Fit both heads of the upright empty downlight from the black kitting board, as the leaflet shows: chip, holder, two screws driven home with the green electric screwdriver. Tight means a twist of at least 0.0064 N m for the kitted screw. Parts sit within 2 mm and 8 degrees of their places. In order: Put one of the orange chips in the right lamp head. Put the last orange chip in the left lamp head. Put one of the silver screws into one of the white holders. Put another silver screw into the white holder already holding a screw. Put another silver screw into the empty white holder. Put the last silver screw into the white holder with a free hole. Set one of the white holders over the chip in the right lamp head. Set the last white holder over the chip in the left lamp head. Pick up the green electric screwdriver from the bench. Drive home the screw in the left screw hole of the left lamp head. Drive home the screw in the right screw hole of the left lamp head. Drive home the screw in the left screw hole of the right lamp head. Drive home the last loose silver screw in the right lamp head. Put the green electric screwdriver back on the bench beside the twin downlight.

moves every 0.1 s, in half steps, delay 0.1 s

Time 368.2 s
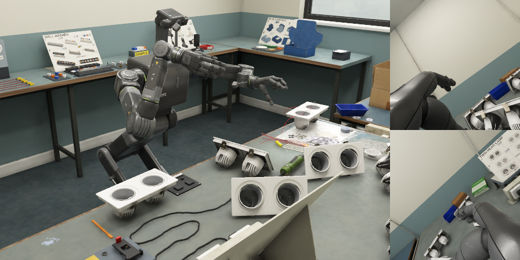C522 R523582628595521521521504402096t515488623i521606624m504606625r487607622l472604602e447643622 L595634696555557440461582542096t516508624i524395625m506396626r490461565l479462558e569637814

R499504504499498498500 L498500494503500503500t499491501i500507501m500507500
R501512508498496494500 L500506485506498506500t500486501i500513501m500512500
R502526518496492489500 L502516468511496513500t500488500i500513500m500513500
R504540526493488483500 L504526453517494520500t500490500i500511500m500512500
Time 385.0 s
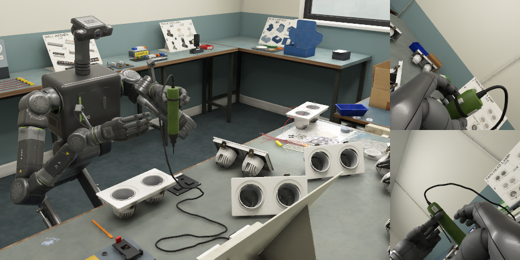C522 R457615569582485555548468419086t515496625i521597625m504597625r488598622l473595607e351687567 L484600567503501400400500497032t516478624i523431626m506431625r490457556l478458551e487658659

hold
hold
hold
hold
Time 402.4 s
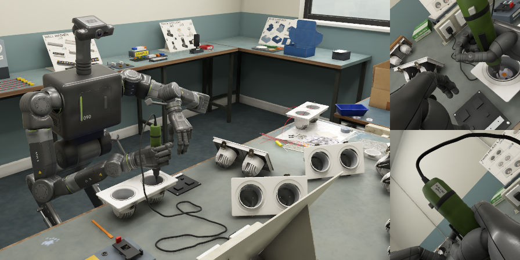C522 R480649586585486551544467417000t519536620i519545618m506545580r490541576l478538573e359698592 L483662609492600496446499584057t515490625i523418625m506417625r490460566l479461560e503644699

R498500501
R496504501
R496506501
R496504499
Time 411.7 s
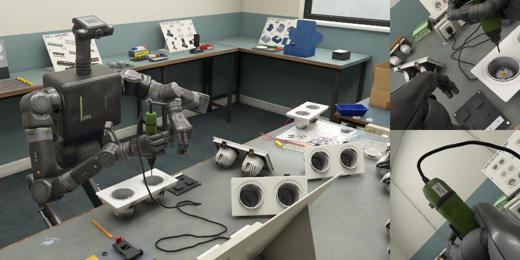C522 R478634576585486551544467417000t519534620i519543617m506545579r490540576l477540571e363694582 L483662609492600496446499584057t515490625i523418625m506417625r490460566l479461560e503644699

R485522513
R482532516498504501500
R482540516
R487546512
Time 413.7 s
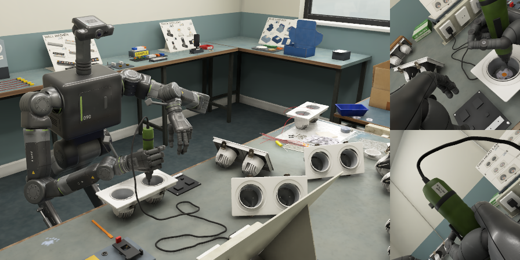C522 R474649579586486549543467416000t519534620i520544617m506545579r490540576l477540571e353698587 L483662609492600496446499584057t515490625i523418625m506417625r490460566l479461560e503644699

hold
hold
R498500501
R496504501
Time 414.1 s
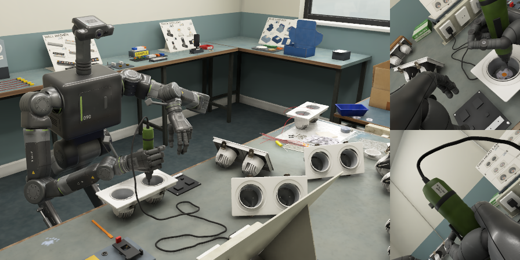C522 R474649579586486549543467416000t519534620i519543617m506545579r490540576l477540571e353698587 L483662609492600496446499584057t515490625i523418625m506417625r490460566l479461560e503644699

R496506501
R498504501
R498502501
R498500501
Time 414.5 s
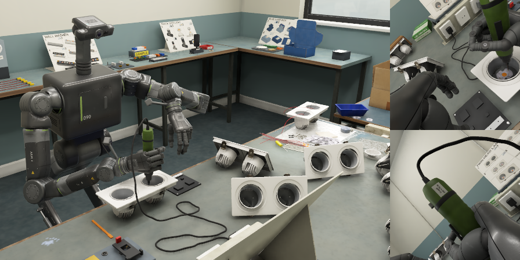C522 R474651579586486549543467416000t519534620i519543617m506545579r490540576l477540571e353698587 L483662609492600496446499584057t515490625i523418625m506417625r490460566l479461560e503644699

R498500501
hold
R498500501t501525491
R498500501
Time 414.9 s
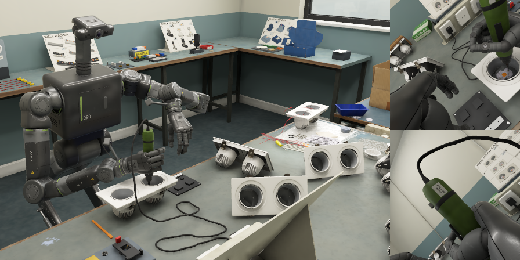C522 R474651579586486549543467416000t519534620i519543617m506545579r490540576l477540571e352698587 L483662609492600496446499584057t515490625i523418625m506417625r490460566l479461560e503644699

hold
R499500503
hold
R500500500
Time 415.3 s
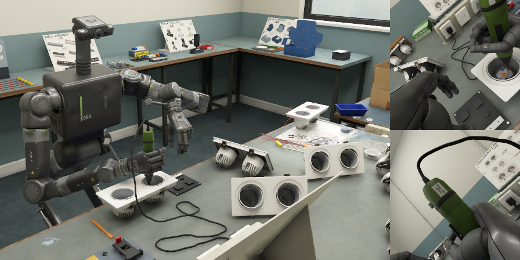C522 R474652579586486549543467416000t519534620i519543617m506545579r490540576l477540571e352698587 L483662609492600496446499584057t515490625i523418625m506417625r490460566l479461560e503644699

hold
hold
Rt501525490
hold
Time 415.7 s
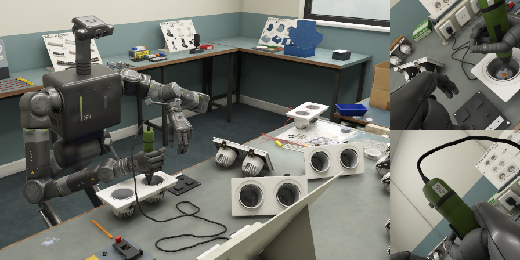C522 R475652579586487549543467416000t519534620i519543617m506545579r490540576l477540571e353698587 L483662609492600496446499584057t515490625i523418625m506417625r490460566l479461560e503644699

hold
R496496501t500513496i500497498m500499497r500500496l501500496
R496492501t500499500i500499500m500499500r500499500l500499500
R497482499i500501500m500500499l500499500
R497472499t499500500i500502501m500500499r500499499
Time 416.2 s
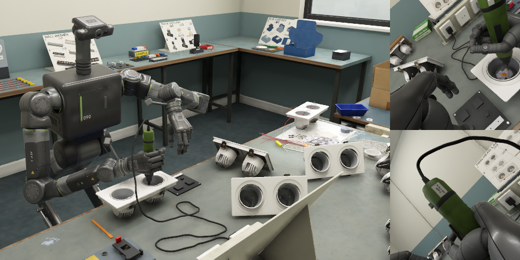C522 R475652579586488549543467416000t520531620i519543617m506545580r490540577l477540572e353698587 L483662609492600496446499584057t515490625i523418625m506417625r490460566l479461560e503644699

R496462501t499502500i500503501r500500498
R497460503t498502500i500505501m500499498l501500498
R497460503t496495503i498521506m500499497r500500494l502499492
R498462501t494487504i497530507m501499496r501499494l502499489
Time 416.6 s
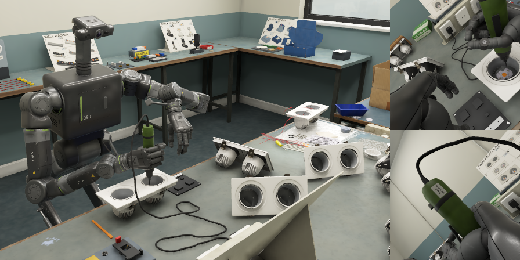C522 R474646579586487549543467416005t521526621i519546618m505545581r490541578l476540573e355698588 L483662609492600496447499584057t515490625i523418625m506417625r490460566l479461560e503644699

R498460501t493482503i497531506m501499495r501499489l503500487e518496492
R498458501t493478500i498525502m501499495r501499490l503500485e520496491
R498460501t494481498i499518500m500499494r501500490l503501484e519496494
R496462501t494489498m500499493r500500489l503501486e519496494
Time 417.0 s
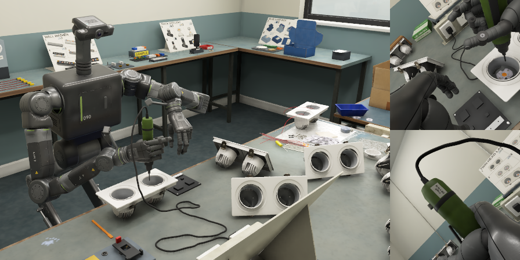C522 R475639579586486549543467416050t516499624i516585626m506544579r490540576l477539571e359697587 L483662609492600496446499584057t515490625i523418625m506417625r490460566l479461560e503644698

R496468501t495497499i500505500m500499492r500500488l504501485e517496495
R498478501t495502500r500500487l504501484e511498496
Rt495504501m501499491r500504484l504502483e508498498
Rt496505501m501499491r500503482l504502482
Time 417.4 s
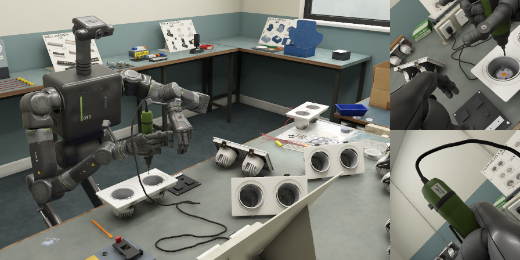C522 R475634579586486549543467416061t515492623i515593626m506544579r490540575l476539570e361697587 L483662609492600496446499584057t515490625i523418625m506417625r490460566l479461560e504644698

Rt497505501m501499490r500504481
Rt497506501l505501482
Rt497506501m501499489r500504482l505501481
R495496497t500504501i500496500m500500494r500501488l503500486
R494496494i499490500m500500496r500501490l503500489
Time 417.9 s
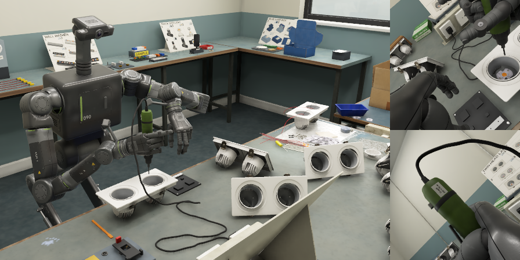C522 R475633579586486549542467416058t514495624i516593626m506544578r490539575l477539570e362697587 L483662609492600496446499584057t515490625i523418625m506417625r490460566l479461560e503644698

R489496485t500503501i499489500r500501491 L495498497
R486496477i500490500l502500489 L489498493
R482496470i500489500m500499496 L479498481500502500500
R478496465i500488500 L469498470
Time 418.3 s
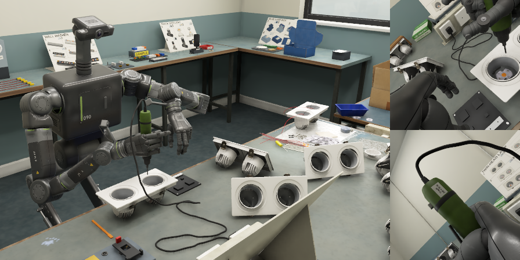C522 R473633577586486549542467416054t516494624i515581626m506544579r490539575l477539571e360696584 L482662608492600496446499584057t515490625i523418625m506417625r490460566l479461560e503644698

R478498463t498510501i500497499 L460498460
R478498463t499523502i502489497 L456496453
R478498463t499537500i503478493 L453496452
R478496463t500544496i504470489 L451496451499502498500
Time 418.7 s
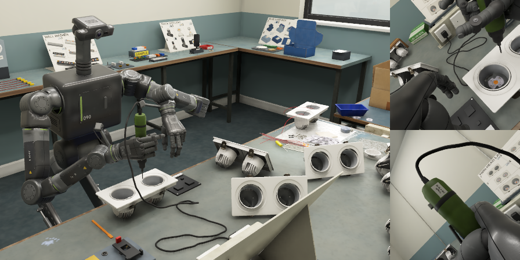C522 R470634570586486549543467416044t518498624i516571625m506544579r490539575l477539571e354693577 L476662601492600496447499585057t515490625i523418625m506417625r490460566l479461560e503645687

R478498463i503479491 L451498453
R478496465i501493497 L453498452
R479498467t498518498i499503503 L456498453498502501500
R481496468t498511500i499508505 L457498457
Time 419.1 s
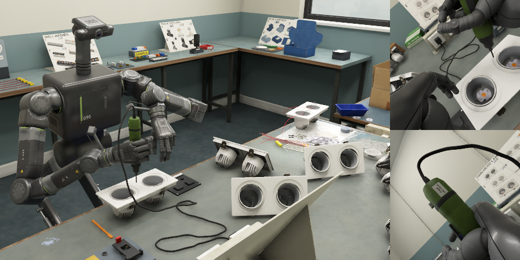C522 R465634562586486549543467416005t519524623i519543615m506545579r490540576l477540571e348689570 L467662591492600496448499585057t515490625i523418625m506417625r490460566l479461560e499646674

R486498475t498503501i499510504 L464496465
R488496483t497497502i498514505 L473496475
R493496492t497493502i498515505 L484496488
Rt496508500i497514505m500499497r500500492l502499490 L493498498e500492494
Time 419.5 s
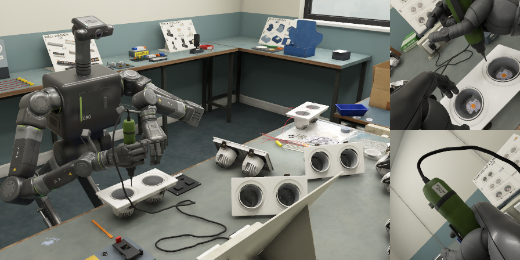C522 R462634556586486549543467416017t518517624i518555621m506545579r490540576l477540571e343685565 L460662584492600496449500586057t515490625i523418625m506417625r490460566l479461560e496646664

Rt496515499m500499496r500500491l502499489 Le502494499
Rt496520499r500500490l502499488
Rt496520499m501499495r500500489l503500487
Rt496520499m501499494r500500488l503500485
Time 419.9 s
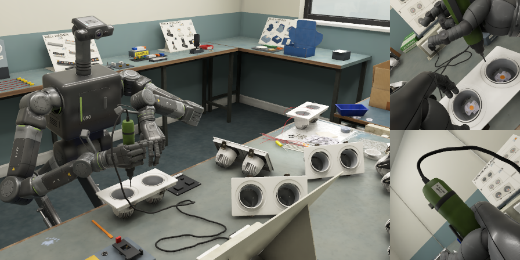C522 R462634556586486549543467416026t517515624i515568626m506545579r490540576l477540571e342685564 L459662583492600495449500586057t515490625i523418625m506417625r490460566l479461560e496645663

Rt496520498r500501487l503500484
Rt496521498m500499493r500501486 L501498504
Rt496521497m500499492r500501485l503501483
Rt496521497r500502484
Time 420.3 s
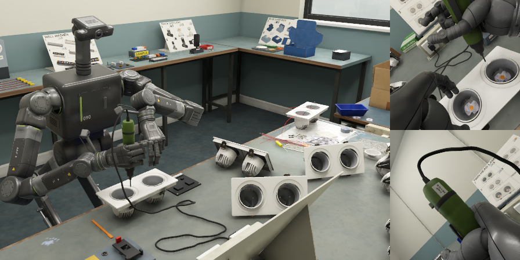C522 R462634556586486549542467416022t516520625i515568626m506545579r490540576l476540571e342685565 L459662583492600495449500586057t515490625i523418625m506417625r490460566l479461560e496645664

Rt497522497m501499491l503501482
Rm501499490r500502483l503501481
Rt497521497r500502482l504500481
Rt497521497m500499489l504500480
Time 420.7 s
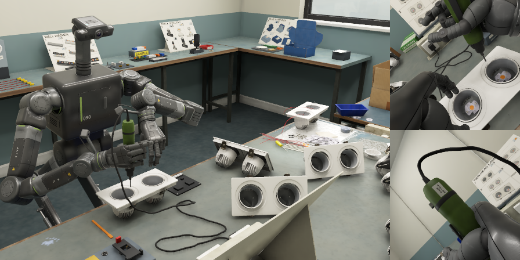C522 R462634556586486549542467416020t515522624i515568626m506545579r490540575l476540570e342685565 L459662583492600495449500586057t515490625i523418625m506417625r490460566l479461560e496645664

Rr500502481
hold
Rm501499488r501501481
Rt496520498r501501480l504500479
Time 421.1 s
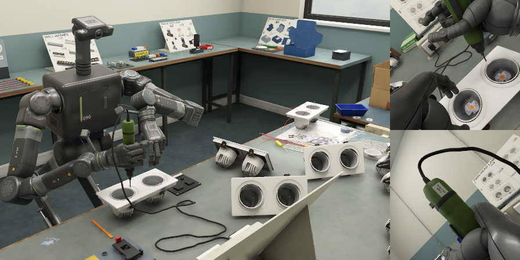C522 R462634556586486549542467416019t515523624i515568626m506545578r490540575l476539570e342685565 L459662583492600495449500586057t515490625i523418625m506417625r490460566l479461560e496645664

Rm501499487l504501478
Rt498509500i500495500m500498491r500501484l504500483
Rt500504500i501490500m500498495r500501489l503500488
Rt500510499i501494499m500499496r500501490l503500489
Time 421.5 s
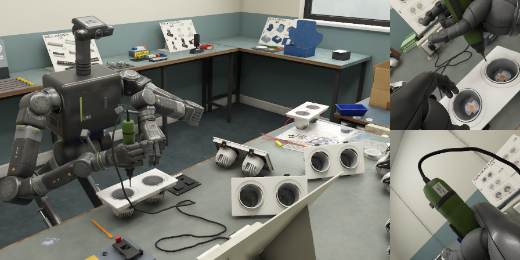C522 R462634556586486549542467416022t515520625i515568626m506545578r490540575l476539570e342685565 L459662583492600495449500586057t515490625i523418625m506417625r490460566l479461560e496645664

Rt500525495i502486494r500501491
Rt501539489i504477488
Rt502544484i505473485
Rt501535486i503483490
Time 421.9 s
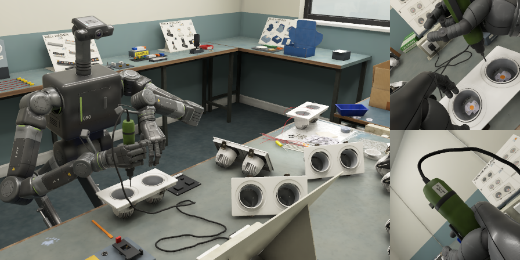C522 R462634556586486549542467416006t518527623i518549620m506545579r490540576l476540571e342685565 L459662583492600495449500586057t515490625i523418625m506417625r490460566l479461560e496645664

Rt500528489i501493496
Ri501493497
hold
Ri501491495
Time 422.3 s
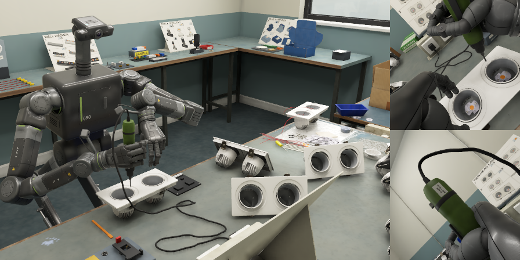C522 R462634556586486549542467416000t519534620i519544618m506545579r490540576l476540571e342685565 L459662583492600495449500586057t515490625i523418625m506417625r490460566l479461560e496645664

hold
hold
Ri501491494
hold
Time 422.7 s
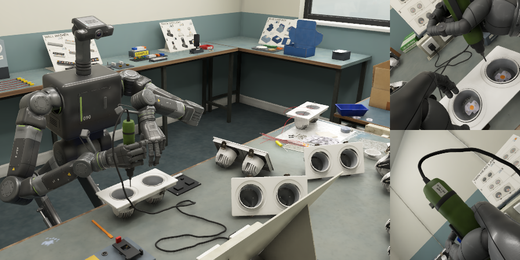C522 R462634556586486549542467416000t519534620i519543618m506545579r490540576l476540571e342685565 L459662583492600495449500586057t515490625i523418625m506417625r490460566l479461560e496645664

R501496504t501527490i501491495
R502496506
hold
Rt501527489
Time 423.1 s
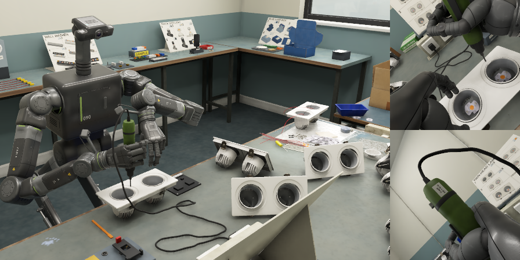C522 R462634556586486549542467416000t519534620i519543617m506545579r490540576l476540571e343685565 L459662583492600495449500586057t515490625i523418625m506417625r490460566l479461560e496645664

hold
hold
hold
hold
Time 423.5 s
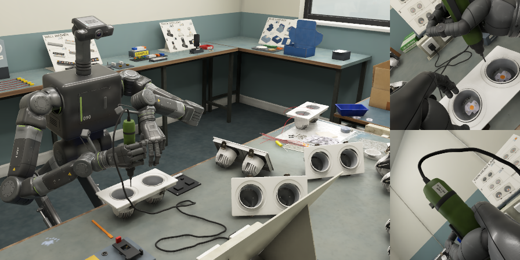C522 R462634556586486549542467416000t519534620i519543618m506545579r490540576l476540571e343685565 L459662583492600495449500586057t515490625i523418625m506417625r490460566l479461560e496645664

hold
hold
hold
hold
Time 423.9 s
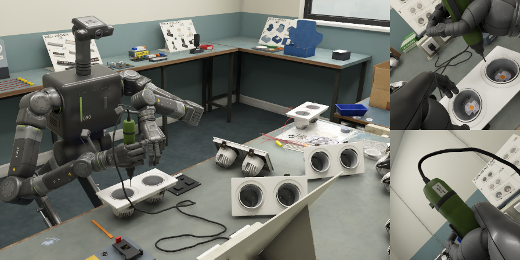C522 R462634556586486549542467416000t519534620i519543618m506545579r490540576l476540571e343685565 L459662583492600495449500586057t515490625i523418625m506417625r490460566l479461560e496645664

hold
hold
hold
Ri501492495
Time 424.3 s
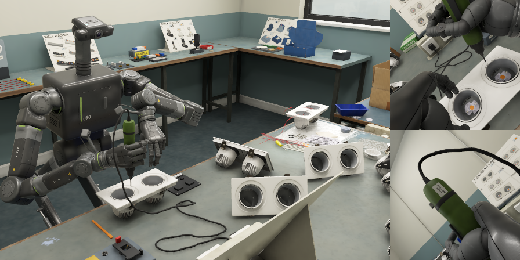C522 R462634556586486549542467416000t519534620i519543618m506545579r490540576l476540571e343685565 L459662583492600495449500586057t515490625i523418625m506417625r490460566l479461560e496645664

hold
hold
hold
hold
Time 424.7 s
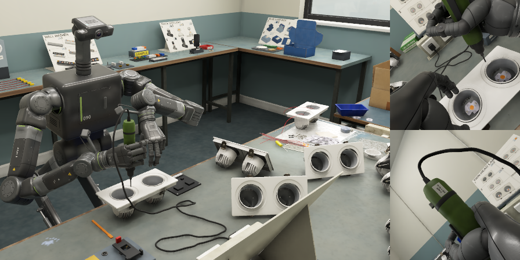C522 R462634556586486549542467416000t519534620i520544617m506545579r490540576l476540571e343685565 L459662583492600495449500586057t515490625i523418625m506417625r490460566l479461560e496645664

hold
hold
R494502508498500501500
R490508514
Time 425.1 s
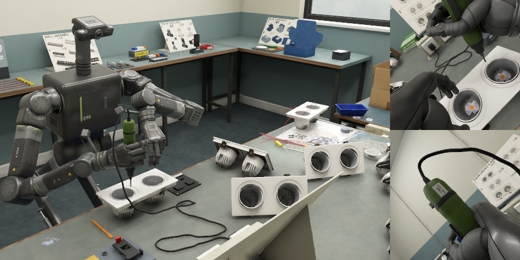C522 R462634556586486549542467416000t519534620i520544617m506545579r490540576l476540571e343685565 L459662583492600495449500586057t515490625i523418625m506417625r490460566l479461560e496645664

R481518521
R477526526498500501500
R477538526497500499500
R481544521t502527489
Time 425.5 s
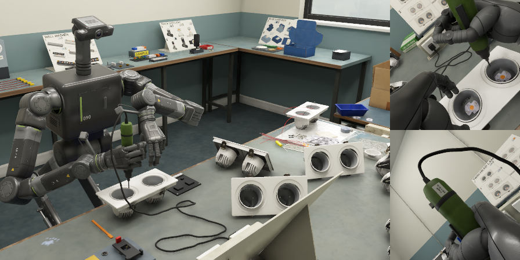C522 R459638560586486549542466416000t519534620i520544617m506545579r490540576l476540571e337688569 L459662583492600495449500586057t515490625i523418625m506417625r490460566l479461560e496645664

R489544512
R495538506
R501526504
R501514504
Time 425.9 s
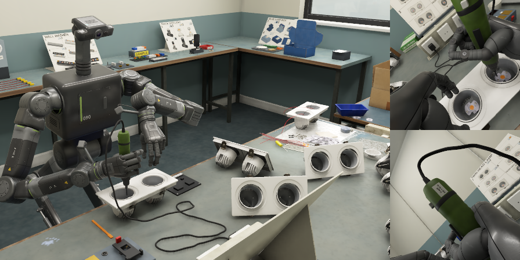C522 R457647561586485549542465416000t520534620i520544617m506545579r490540576l476540571e333688571 L459662583492600495449500586057t515490625i523418625m506417625r490460566l479461560e496645664

hold
hold
R499496503
hold
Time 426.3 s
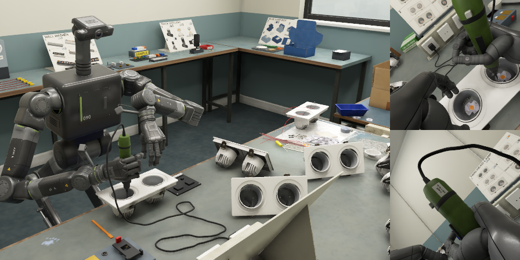C522 R457649562586485549542465416000t520534620i520544617m506545579r490540576l476540571e333688571 L459662583492600495449500586057t515490625i523418625m506417625r490460566l479461560e496645664

hold
hold
hold
hold
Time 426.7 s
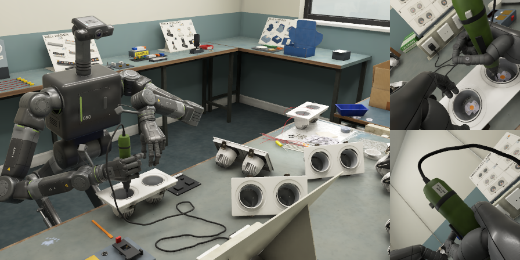C522 R457649561586485549542465416000t520534620i520544617m506545579r490540576l476540571e333688571 L459662583492600495449500586057t515490625i523418625m506417625r490460566l479461560e496645664

hold
hold
hold
hold
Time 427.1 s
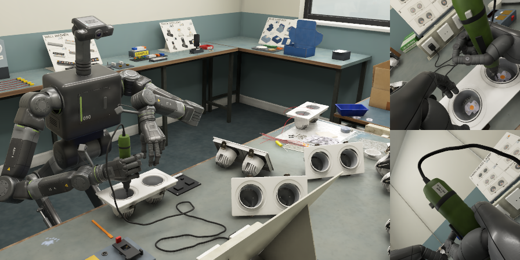C522 R457649561586485549542465416000t520534620i520544617m506545579r490540576l476540571e333688571 L459662583492600495449500586057t515490625i523418625m506417625r490460566l479461560e496645664

hold
hold
R499500503
R499504503i501492496
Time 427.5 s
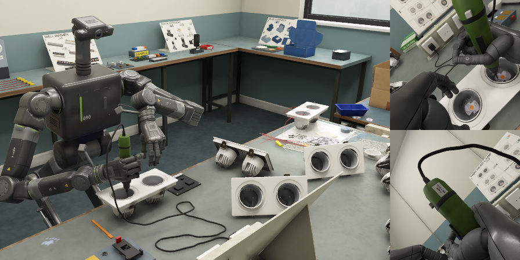C522 R457649561586485549542465416000t520534620i520544617m506545579r490540576l476540571e333688571 L459662583492600495449500586057t515490625i523418625m506417625r490460566l479461560e496645664

R499506503
R501504504
R501502504
R501500504
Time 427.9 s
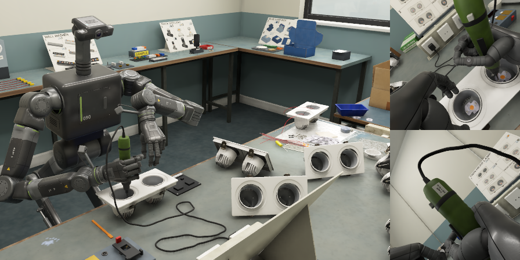C522 R457650561586485549542465416000t520534620i519544618m506545579r490540576l476540571e332688571 L459662583492600495449500586057t515490625i523418625m506417625r490460566l479461560e496645664

R499500503
R499500503
hold
R501500504
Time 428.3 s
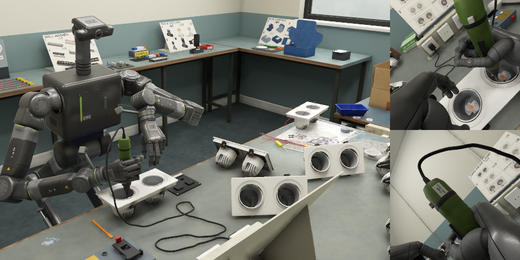C522 R457651562586485549542465416000t520534620i519544618m506545579r490540576l476540571e332688571 L459662583492600495449500586057t515490625i523418625m506417625r490460566l479461560e496645664

R501500504
hold
Rt501527489
R500500500
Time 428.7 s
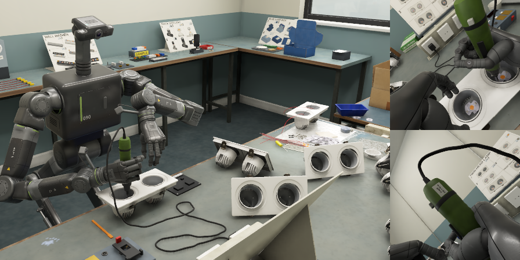C522 R457651562586485549542465416000t520534620i519544618m506545579r490540576l476540571e332688571 L459662583492600495449500586057t515490625i523418625m506417625r490460566l479461560e496645664

hold
hold
hold
hold
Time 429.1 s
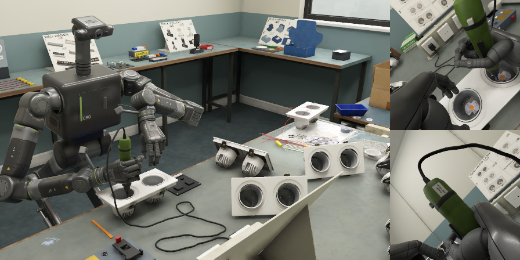C522 R457651562586486549542465416000t520534620i519544618m506545579r490540576l477540571e332688571 L459662583492600495449500586057t515490625i523418625m506417625r490460566l479461560e496645664

R499496503t500514496i501496498m500499497r500500496l501500496
R499492503t499500500i500499500m500499500r500499500l500499500
R499482503t500499500i500501500l500499500
R499472503t500501500i500502501m500500499r500499499
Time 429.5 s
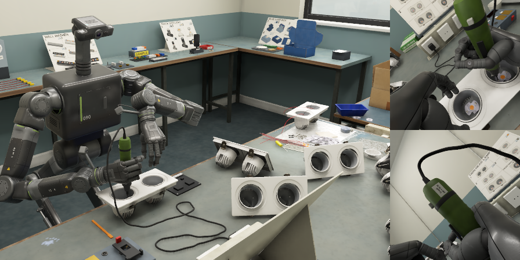C522 R457651562586486549542466416000t520530621i519544618m506545581r490540577l476540572e332688571 L459662583492600495449500586057t515490625i523418625m506417625r490460566l479461560e496645664

R499462503t499502499i499503500l501500498
R499460504t498502500i499505501 L499498504
R499460503t496495502i497521505m500499497r501499494l501499494
R499460503t494487503i497531506m501498494r501500490l502499491
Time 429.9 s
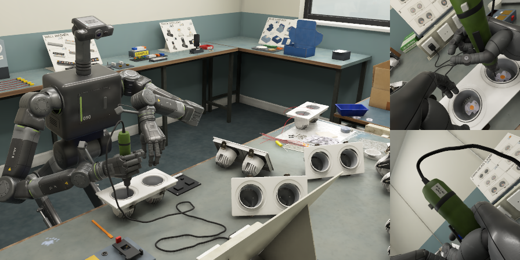C522 R457645562586485549542465416010t521524621i517552620m506546581r490540577l476540572e335688571 L459662583492600495449500586057t515490625i523418625m506417625r490460566l479461560e496645664

R499458503t492480502i497531505m501498493r501499491l503499489
R499460503t492477500i499525502m501498492r500500491l503500488
R499462504t493480499i500518501m500498492r500502488l504500487
R499464503t494488499m500499492r500502485l504500486e515496493
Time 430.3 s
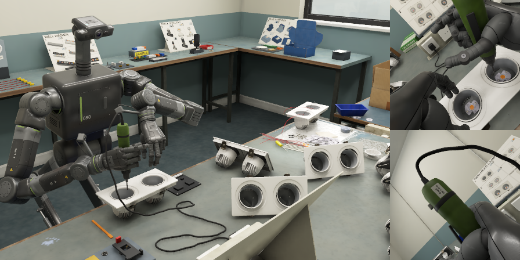C522 R457638562586485549542465416051t517499624i515585625m506545579r490540576l476539571e337689571 L459662583492600495449500586057t515490625i523418625m506417625r490460566l479461560e496645664

R501468502m500498493r500502484l504502483e512496492
R501474502t495501500m501498492r500502484l504502482e510496493
Rt496504501r500503483l504503481e507498496
Rt496505501m501498491r500503482l505503481
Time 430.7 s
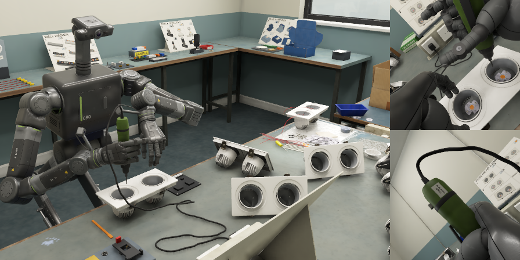C522 R457633562586485549542465416062t514491623i515593625m506544578r490540575l476539570e339688570 L459662583492600495449500586057t515490625i523418625m506417625r490460566l479461560e496645664

Rt497507501r500504482l504503480
Rt497508501m500498490r500505483
Rt497509501r500504482l504503479
R499496503t500503501i500495500m500499495r500501488l503501486
R498496501t500501501i500489500m500500496r500501490l503500489
R497496497i500488500r500501491l503500490
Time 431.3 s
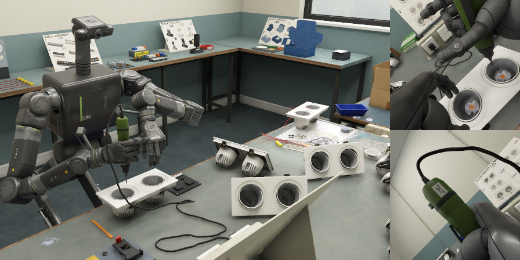C522 R457633562586485549542465416057t516495624i515590625m506544578r490539575l476539570e339688570 L459662583492600495449500586057t515490625i523418625m506417625r490460566l479461560e496645664

R498496492i500488500m500499496
R496496489t499505501i500488500
R496496487t499506501i500495500
R494498487t499516503i501494499
